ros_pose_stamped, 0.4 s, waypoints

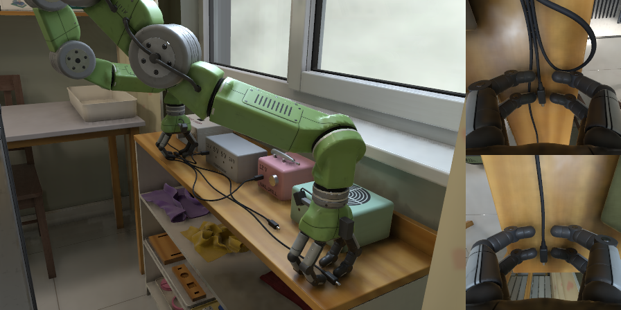R 411 -469 -3, 0 0 -100, 100 1 0, 19, tips 18 -18 130, 18 17 130, -18 18 130, -18 -18 130. L 409 244 0, 0 0 -100, -100 8 0, 20, tips 18 18 131, 18 -18 130, -18 -18 131, -18 18 131. Base. Camera -24 -915 436, 46 83 -33, 88 -48 1
right_pose: {position: {x: 0.4113, y: -0.4690, z: -0.0030}, orientation: {x: -0.705, y: -0.710, z: 0.001, w: 0.000}}
right_gripper: {position: 0.0192}
right_thumb: {thumb_x: 0.0185, thumb_y: -0.0177, thumb_z: 0.1303}
right_index: {index_x: 0.0184, index_y: 0.0175, index_z: 0.1302}
right_middle: {middle_x: -0.0184, middle_y: 0.0181, middle_z: 0.1302}
right_ring: {ring_x: -0.0184, ring_y: -0.0176, ring_z: 0.1303}
left_pose: {position: {x: 0.4089, y: 0.2436, z: -0.0003}, orientation: {x: -0.678, y: 0.735, z: 0.002, w: 0.002}}
left_gripper: {position: 0.0204}
left_thumb: {thumb_x: 0.0184, thumb_y: 0.0183, thumb_z: 0.1305}
left_index: {index_x: 0.0184, index_y: -0.0181, index_z: 0.1300}
left_middle: {middle_x: -0.0184, middle_y: -0.0178, middle_z: 0.1306}
left_ring: {ring_x: -0.0184, ring_y: 0.0177, ring_z: 0.1308}
base: {forward: 0.0000, left: 0.0000, turn_left: 0.000}

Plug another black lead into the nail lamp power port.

right_pose: {position: {x: 0.4104, y: -0.4688, z: -0.0041}, orientation: {x: -0.704, y: -0.710, z: 0.002, w: -0.002}}
right_gripper: {position: 0.0178}
right_thumb: {thumb_x: 0.0185, thumb_y: -0.0158, thumb_z: 0.1313}
right_index: {index_x: 0.0184, index_y: 0.0155, index_z: 0.1313}
right_middle: {middle_x: -0.0184, middle_y: 0.0160, middle_z: 0.1314}
right_ring: {ring_x: -0.0184, ring_y: -0.0156, ring_z: 0.1314}
left_pose: {position: {x: 0.4060, y: 0.2383, z: -0.0043}, orientation: {x: -0.663, y: 0.749, z: 0.000, w: -0.001}}
left_gripper: {position: 0.0173}
left_thumb: {thumb_x: 0.0184, thumb_y: 0.0153, thumb_z: 0.1304}
left_index: {index_x: 0.0184, index_y: -0.0157, index_z: 0.1307}
left_middle: {middle_x: -0.0184, middle_y: -0.0154, middle_z: 0.1302}
left_ring: {ring_x: -0.0184, ring_y: 0.0148, ring_z: 0.1308}
